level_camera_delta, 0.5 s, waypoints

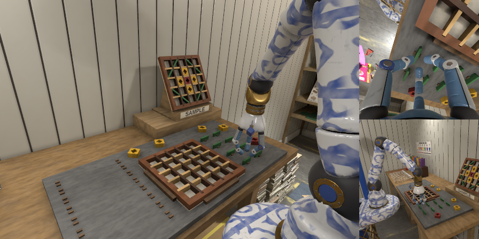R 259 385 641, 0 100 -1, -61 0 79, 24, tips 0 -20 146, 18 10 146, -17 10 146. Base. Camera 452, 2 39 92, 100 -4 0

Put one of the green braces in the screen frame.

R500505500500495500499t500500500i500500500m500500500
